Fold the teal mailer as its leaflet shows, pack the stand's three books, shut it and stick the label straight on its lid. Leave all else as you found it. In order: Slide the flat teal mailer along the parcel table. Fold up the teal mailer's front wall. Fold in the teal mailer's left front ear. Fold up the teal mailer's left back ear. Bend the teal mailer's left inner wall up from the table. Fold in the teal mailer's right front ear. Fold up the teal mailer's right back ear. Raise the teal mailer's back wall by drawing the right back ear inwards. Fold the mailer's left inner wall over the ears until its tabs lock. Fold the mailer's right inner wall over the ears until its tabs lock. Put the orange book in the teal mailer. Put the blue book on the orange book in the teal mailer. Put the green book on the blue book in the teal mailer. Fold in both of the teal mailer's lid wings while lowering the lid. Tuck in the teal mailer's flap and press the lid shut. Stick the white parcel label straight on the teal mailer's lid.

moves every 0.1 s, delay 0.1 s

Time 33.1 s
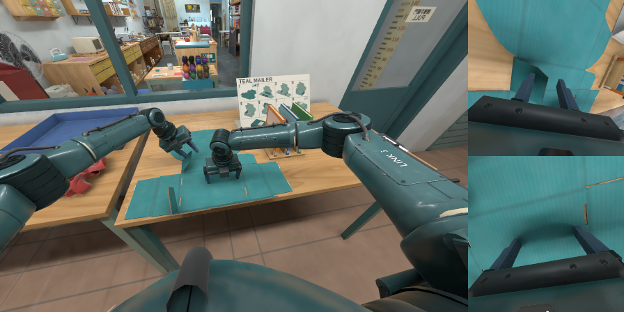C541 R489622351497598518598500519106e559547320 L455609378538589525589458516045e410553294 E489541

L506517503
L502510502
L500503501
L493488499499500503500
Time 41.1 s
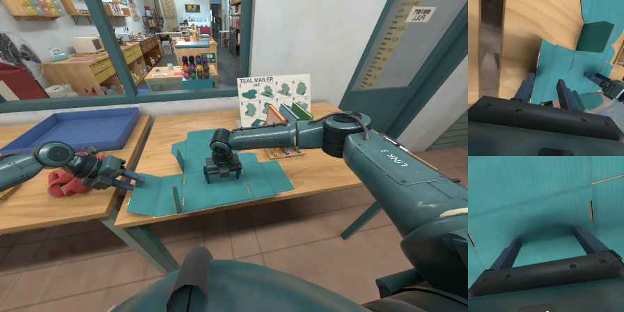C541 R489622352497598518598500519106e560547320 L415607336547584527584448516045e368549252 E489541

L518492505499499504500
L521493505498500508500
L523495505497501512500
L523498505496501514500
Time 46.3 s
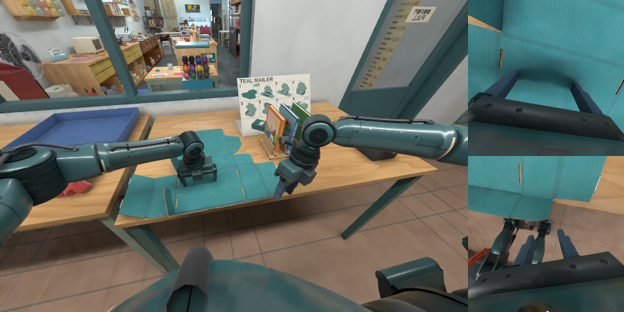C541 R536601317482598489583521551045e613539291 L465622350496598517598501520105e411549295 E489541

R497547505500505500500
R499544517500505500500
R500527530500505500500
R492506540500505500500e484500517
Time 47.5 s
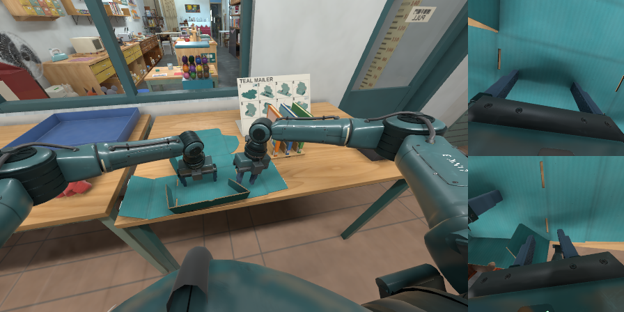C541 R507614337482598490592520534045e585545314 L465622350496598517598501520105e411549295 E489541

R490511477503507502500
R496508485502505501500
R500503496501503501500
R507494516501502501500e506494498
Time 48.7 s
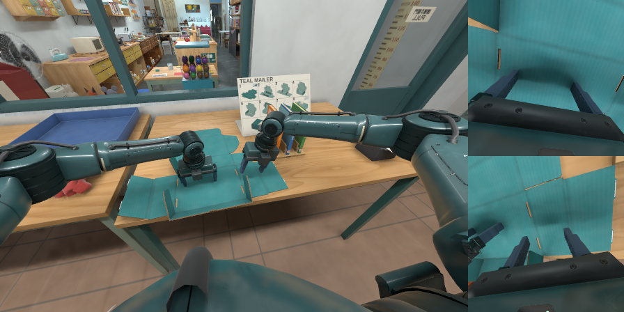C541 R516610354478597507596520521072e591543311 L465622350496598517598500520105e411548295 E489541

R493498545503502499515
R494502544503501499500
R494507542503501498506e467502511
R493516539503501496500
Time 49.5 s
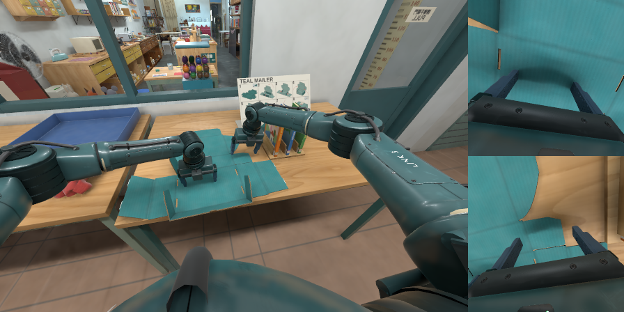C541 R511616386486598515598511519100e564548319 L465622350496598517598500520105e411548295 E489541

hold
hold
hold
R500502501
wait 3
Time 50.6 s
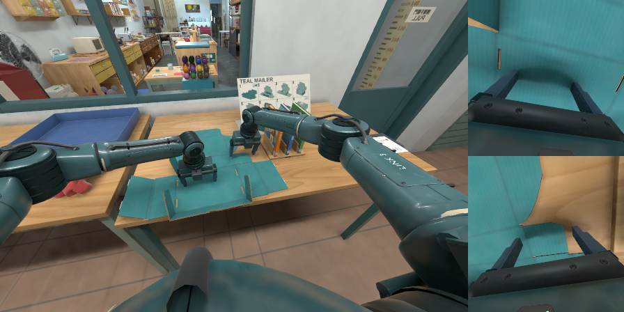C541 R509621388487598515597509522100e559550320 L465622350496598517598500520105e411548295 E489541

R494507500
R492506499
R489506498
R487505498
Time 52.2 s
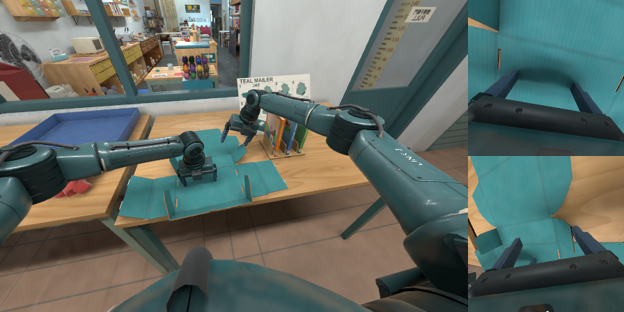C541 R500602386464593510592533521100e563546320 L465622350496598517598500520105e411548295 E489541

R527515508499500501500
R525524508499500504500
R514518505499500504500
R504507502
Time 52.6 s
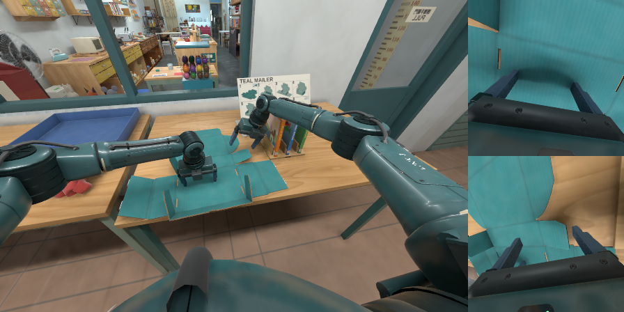C541 R510609388463592509591535521100e567549319 L465622350496598517598501520105e411548295 E489541

hold
hold
R497514501
R493525500
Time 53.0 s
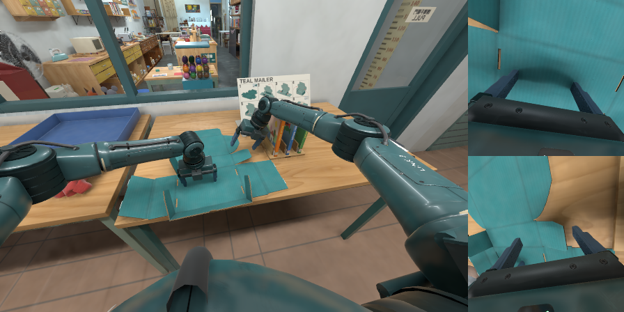C541 R510610388461592509591536521100e568550319 L465622350496598517598501520105e411548295 E489541

R487520498
R484506497500500500493
R482489497
R482477497500500500483e496485503
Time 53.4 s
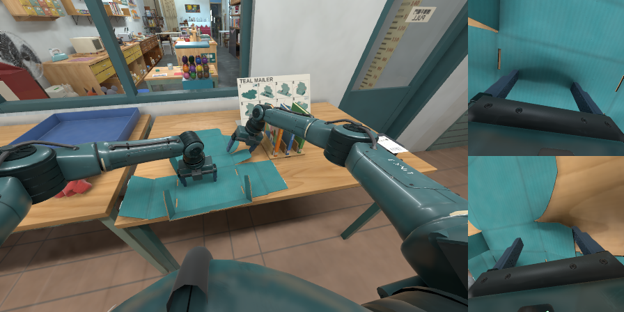C541 R504615387462592509591536521094e564554319 L465622350496598517598501520105e411548295 E489541

R479475496499500502500e496484502
R478479495499500504482
R476487495499500505500
R473495494498500506483
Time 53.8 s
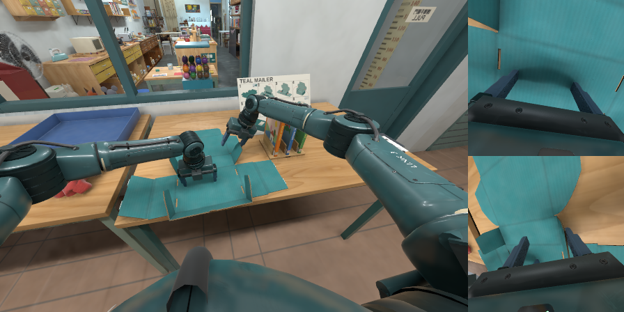C541 R495605385458590509590539520067e562548320 L465622350496598517598501520105e411548295 E489541

R472507494
R474517495500500500487
R479524496
R484526497500500499500
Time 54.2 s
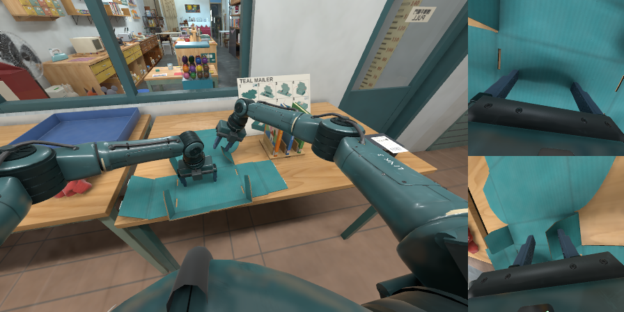C541 R484608382455589508588543520045e556550320 L465622350496598517598501520105e411548295 E489541

R490524499
R493518500
R497511501
R500503502
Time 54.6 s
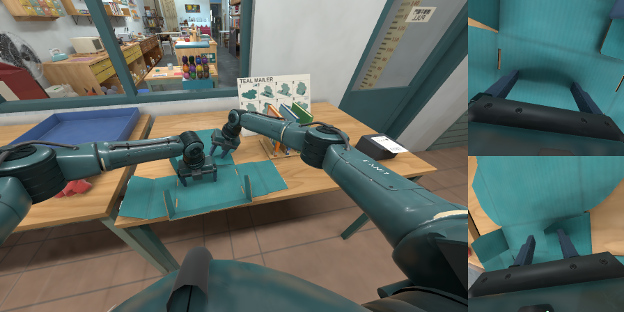C541 R479617381456589508589542520045e550555319 L465622350496598517598501520105e411548295 E489541

R506489503500500497500
R514477504501500494500
R523475507503500490500e512476504
R530480508503500486500e510475502
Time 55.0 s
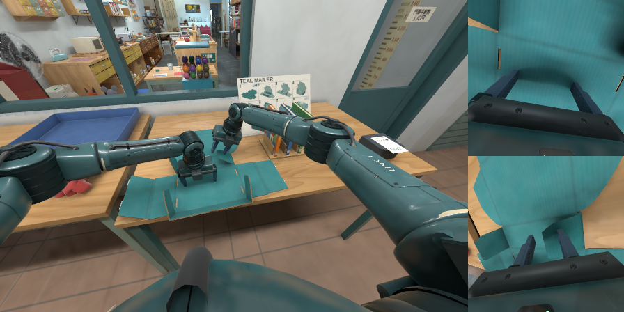C541 R484610382461592509591536521045e552552320 L465622350496598517598501520105e411548295 E489541

R532484509503500485500e507479501
R531485506503500486494e507482502
R523479490501500490500e521480500
R515472471500500496492e536479497
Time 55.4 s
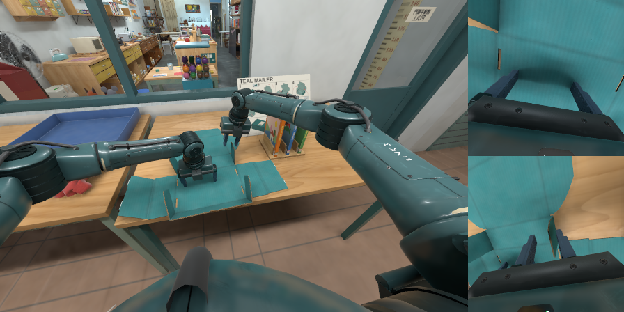C541 R497602384482597514596515522039e556542321 L465622350496598517598500520105e411548295 E489541

R513476460499499499500e540481495
R513485454498499499492
R513493451498500499500
R513496450498500499492
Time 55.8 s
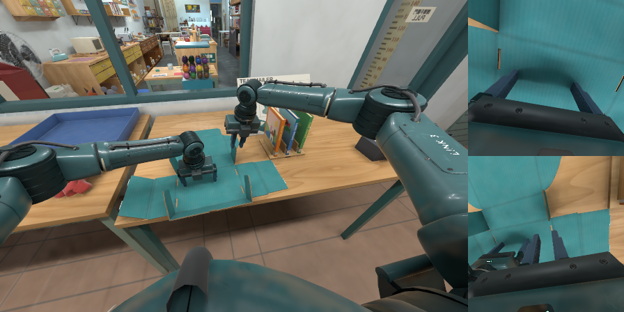C541 R503593366484598513597513522024e572534318 L465622350496598517598500520105e411548295 E489541

R514498449497500499500e529494489
R514499448497500499493e527493488
R514500448497500499500
R514502449497499499493
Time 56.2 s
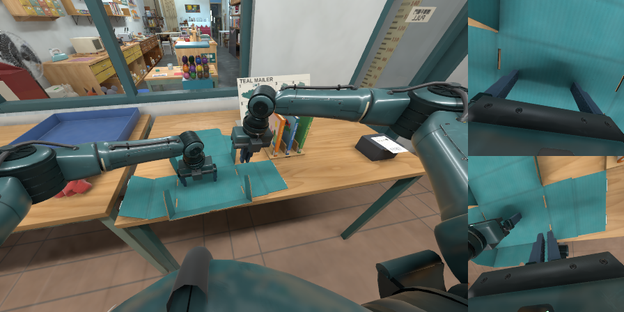C541 R509591343486598511597511522007e586531313 L465622350496598517598500520105e411548295 E489541

R514504449498499499500
R513505452498500499500
R508503471498500499500e509498494
R502502491
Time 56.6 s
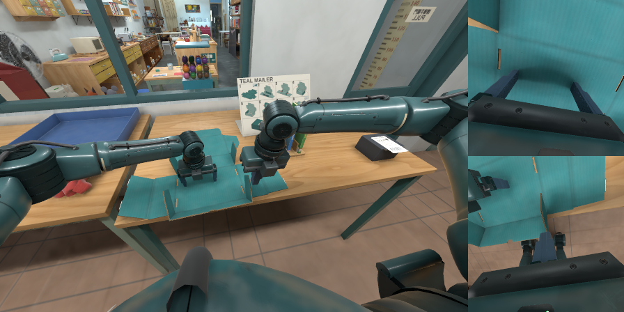C541 R515592321487599509597510522000e595532307 L465622350496598517598501520105e411548295 E489541

hold
hold
R497522501
R495539502
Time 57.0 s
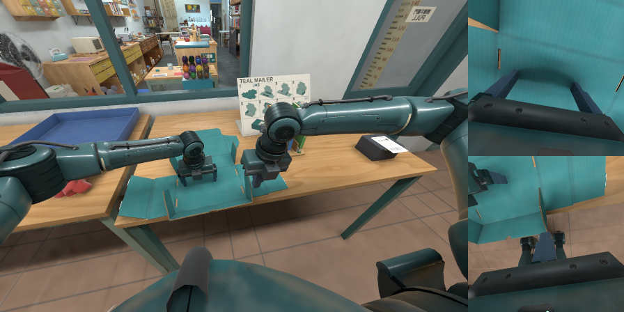C541 R514593320487599509597510522000e596531307 L465622350496598517598500520105e411548295 E489541

R495527511
R494505522
R494499525
R494501523e491499505
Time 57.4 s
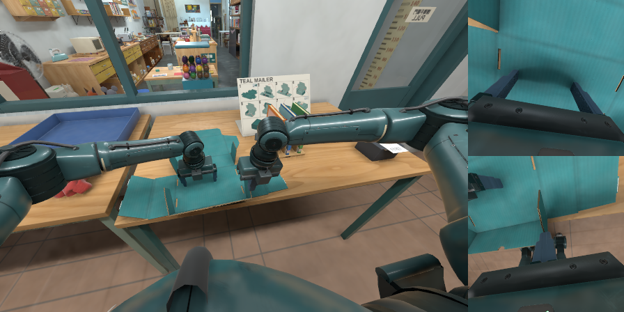C541 R512602326488599508597510522000e593536309 L465622350496598517598500520105e411548295 E489541

R495504520e493497504
R496502518e492500504
R498487511e497494501
R498473506500498500516
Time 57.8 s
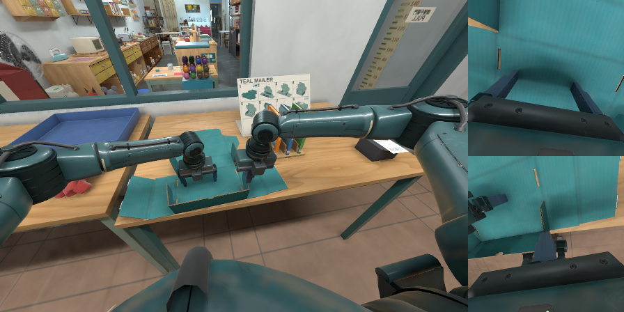C541 R511602334488599508597510522000e590536311 L465622350496598517598501520105e411548295 E489541

R496479513502488499500
R494492526503478497529
R493501531503473496500
R492503531504472497526
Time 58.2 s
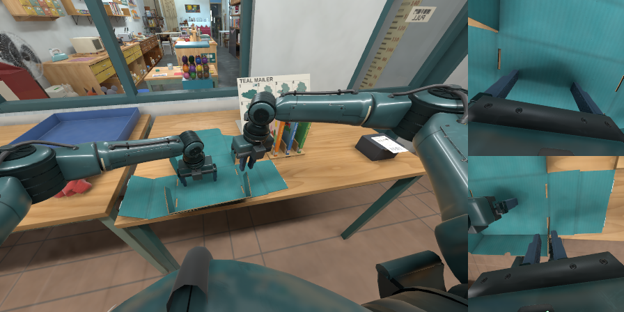C541 R509594341488599508590507544025e587532312 L465621350496598517598501520105e411548295 E489541

R492504531504472497500
R492504531504472496524e481499507
R492504531505471496500
R492503531505470497523
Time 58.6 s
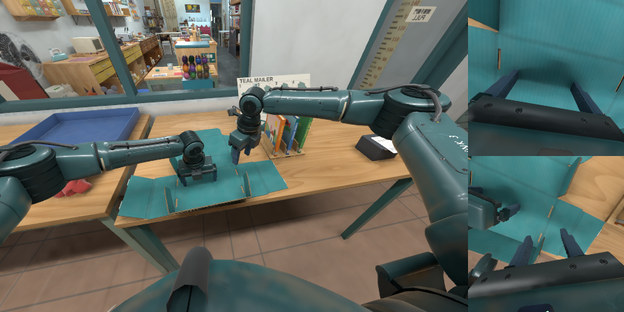C541 R506595355490599509563500577060e579533316 L465621350496598517598501520105e411548295 E489541

R493504531504470497500
R493504531504471496523
R492504531505471496500
R492505531505471497522
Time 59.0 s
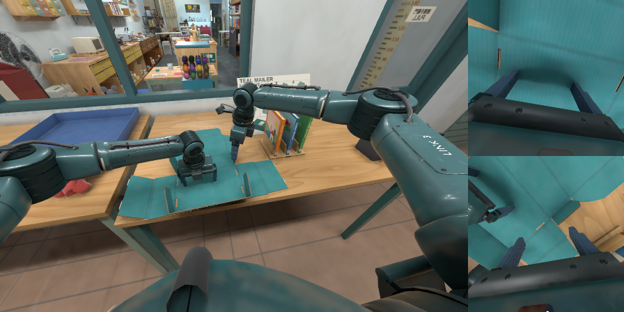C541 R503596368491599510523492597092e570535319 L465621350496598517598501520105e411548295 E489541

R493505531504472497500
R493503529504474497500e472502504
R495503518503484498500
R498502507
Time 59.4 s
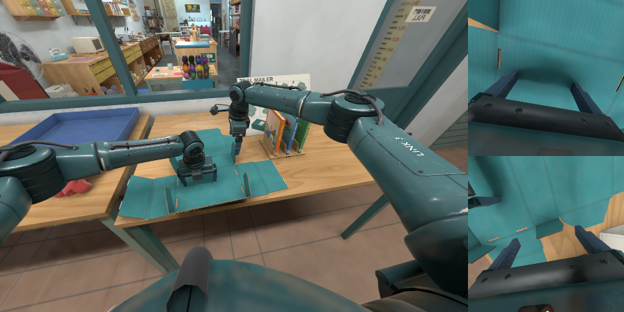C541 R500598380490599512483487598110e559538321 L465622350496598517598501520105e411548295 E489541

hold
R500501501
R500504501
R500521502
R501537501
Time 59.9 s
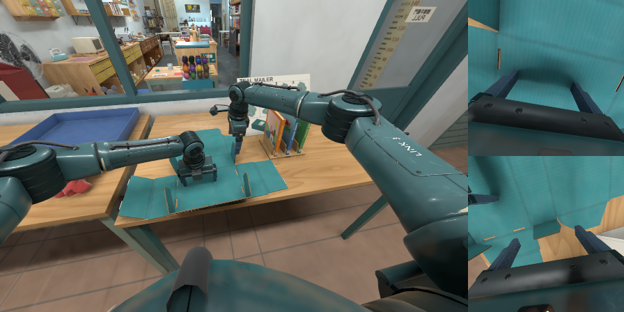C541 R500598381490599513482486597110e558538321 L465622350496598517598501520105e411548295 E489541

R501533498
R502519494
R503502489497500499500
R504489484493499498500
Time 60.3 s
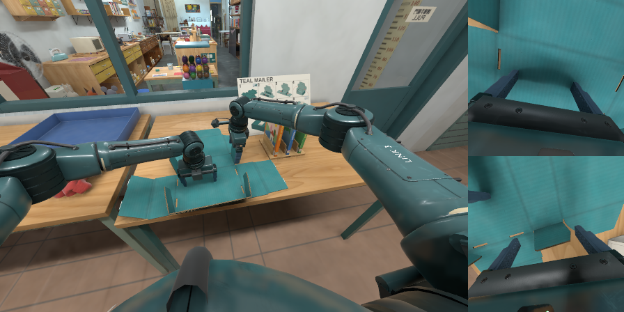C541 R500610379490599512482486597110e558544321 L465622350496598517598500520105e411548295 E489541

R505482479490499498500e506487500
R507482474487500498500
R507485471486500497500
R507488469484500496500
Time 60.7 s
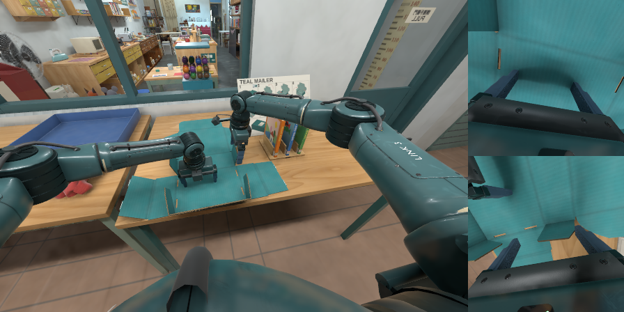C541 R502604371492600500481498598110e561541320 L465623350496598517598500520105e411548295 E489541

R508493467483499496500
R508499467483499496500
R508505470485500496500
R508510473487500497500e504505499 Le499506499
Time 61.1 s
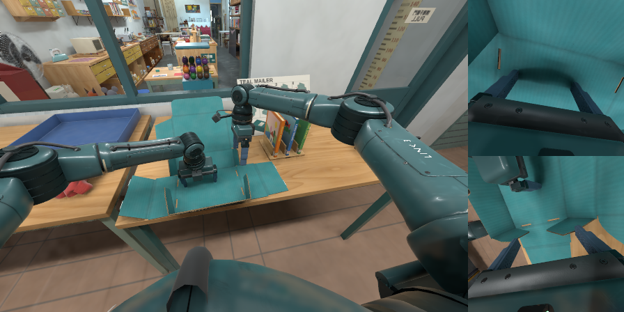C541 R505597359496598481481518597110e564539320 L465623350496598517598500520105e411548295 E489541

R507516477e508505500
R506520482496500499500
R506521488502498500500
R505521494506496500488
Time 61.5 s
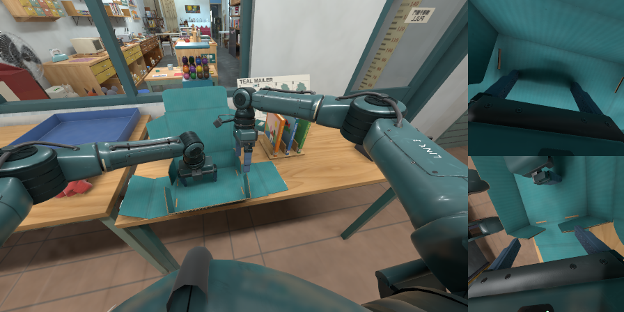C541 R507598349497597474481525595108e569538320 L465622350496598518598500520105e411548296 E489541

R503519500504496500500
R500514505500498500482
R499513507500500500500
R498512507501500500484
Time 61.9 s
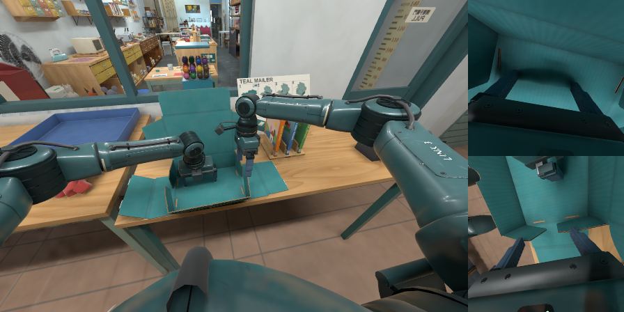C541 R508601348497598483477516596085e573539318 L465622350496598518598500520105e411548295 E489541

R498513508503500500500
R498512508505500501487
R499514508507499502500
R500513507508499502500
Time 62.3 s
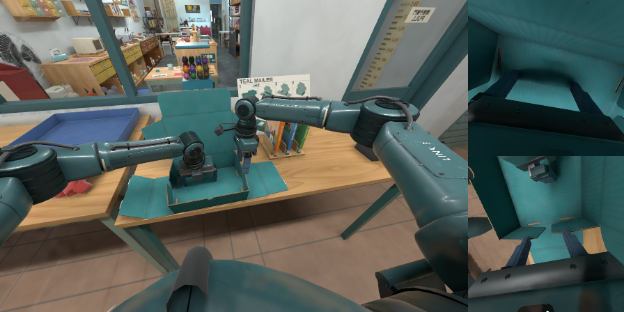C541 R507603351495599490477509597058e574539318 L465622350496598518598500520105e411548295 E489541

R500515506506500501500
R500516504
hold
R501516502
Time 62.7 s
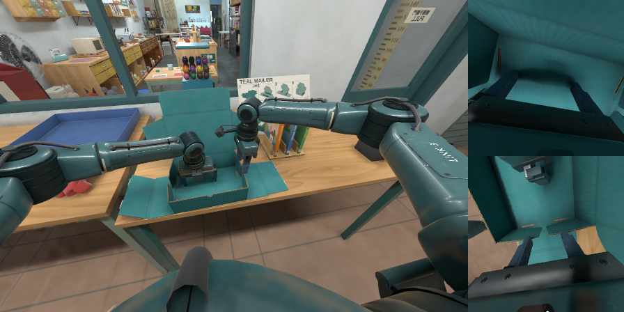C541 R507603352493600500476499597057e576539318 L465622350496598518598500520105e411548296 E489541

hold
hold
L498486500
L496462500499499499497
L494447501
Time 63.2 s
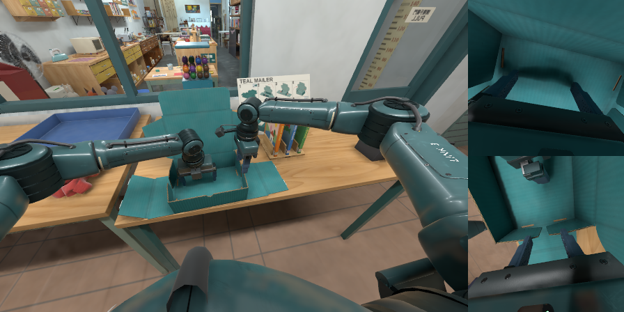C541 R507603352493600500476499597056e577539317 L464617349496598517598500520105e410547295 E489541

Re497505501 L491452499500500499487e487472494
L482468497
L473485494499500498480
L468495492499500497500
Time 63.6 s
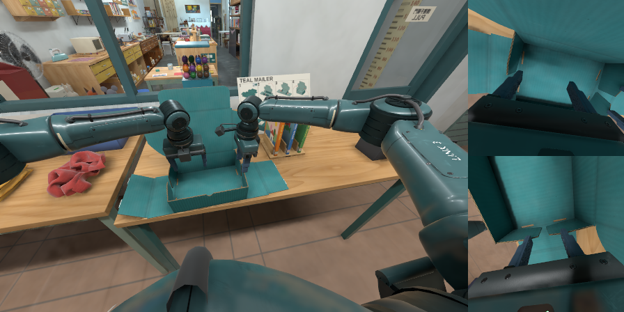C541 R507602352492600500476498597057e577538317 L458598348498598518598499520085e404536292 E489541

L466500492499500498477
L465501492499500498500
L465501491499500497477
L465501491499500497500e475499477
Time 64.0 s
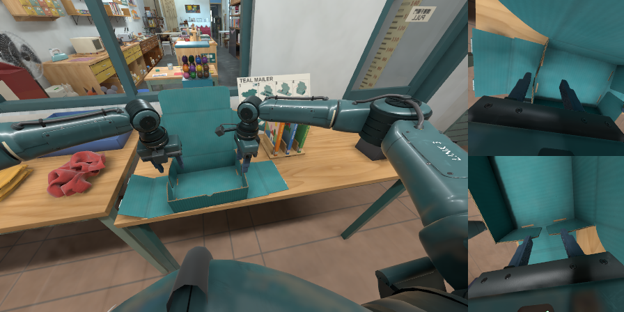C541 R507602352492600500476498597057e577538317 L443596344502599517598495520053e391536284 E489541

L465501492499500498477e477498476
L465501492500500498500e479500476
L464502491499500497481e480503475
L459503492498501495500e480503472
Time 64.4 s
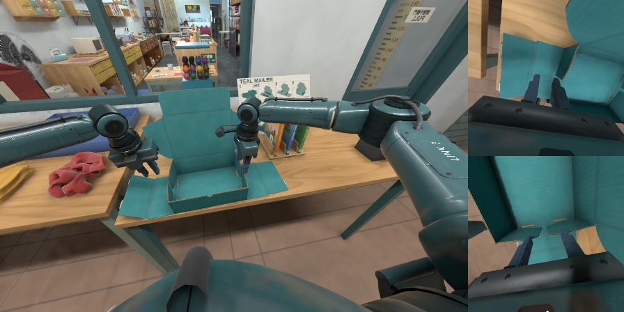C541 R507603352492600500476498597057e577539317 L428597339506598517598491520021e380537273 E489541

L455507491497501493490
L451510491497501492500
L452513491497501491495
L464525494497500493500
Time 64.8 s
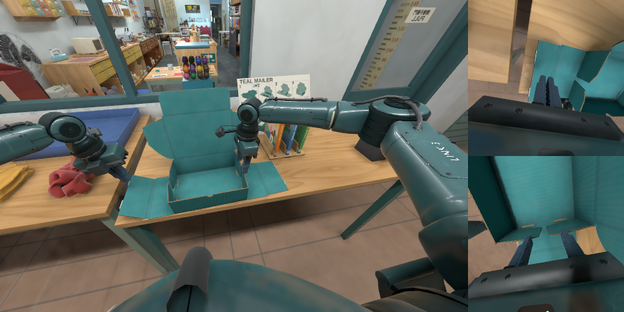C541 R507603352492600500476498597057e577539317 L407600335517598513596481519000e371540261 E489541

L478535497498500496500
L490526500
L497510502499500500500
hold
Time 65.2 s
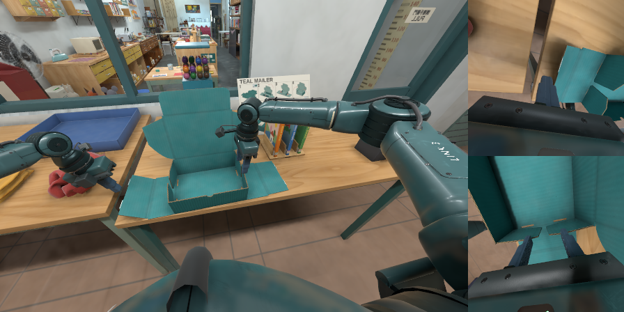C541 R507603352492600500476498597057e577539317 L399610333522597511595476520000e369545256 E489541

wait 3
L500502502
hold
hold
L501517503501500492500
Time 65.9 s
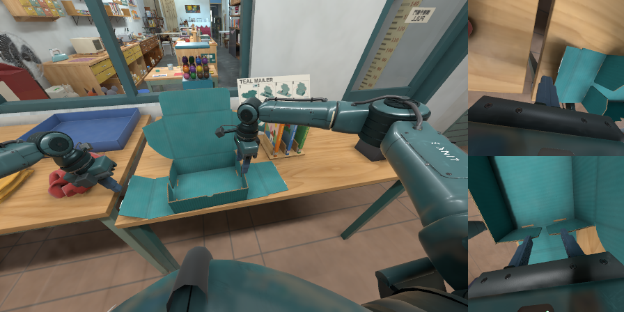C541 R507603352492600500476498597057e577539317 L399610333522597510595476520000e369545256 E489541

L504529503503500484500
L510522504504500480500e499513493
L518508506505500478500
L517500506505500479500
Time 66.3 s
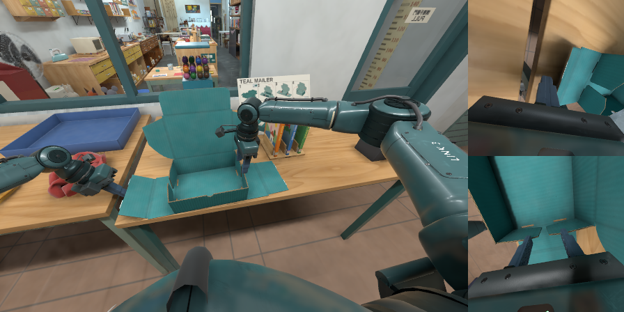C541 R507603352492600500476498597057e577538317 L402617334544588515587453518000e369549255 E489541

L513497505504500480500
L512491504503500484500
L513485504502500489512
L512482504502499493500
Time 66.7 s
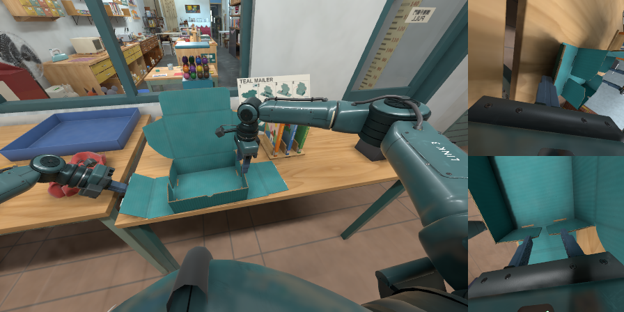C541 R507603352492600500476498597057e577538317 L409614335566572519571431515000e369554253 E489541

L512482504502499496527
L512483504502499498500
L512483505501498499540
L515482505501498500540
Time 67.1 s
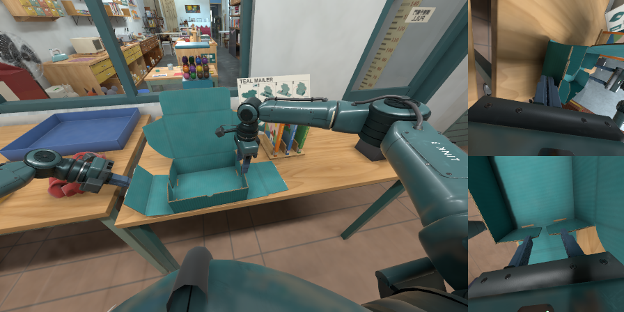C541 R507603352492600500476498597056e577538317 L414606336570568523567427514006e368553252 E489541

L519482506501498500540
L525486507501499500540
L529491508501499500540e502494508
L529497508502498500538
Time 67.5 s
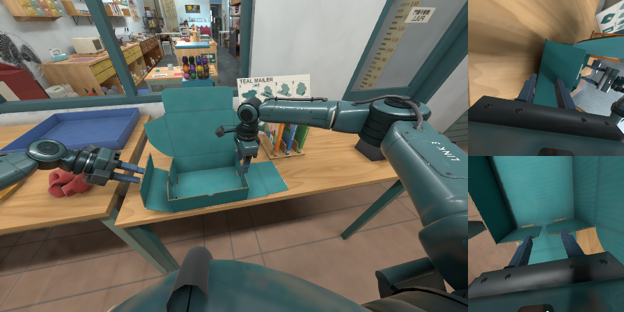C541 R507603352493600500476498597057e577538317 L423598338569568526567427514042e368551252 E489541

L529501509503497501538
L535503511503497501500
L541502514502497502516
L536507512500497509500
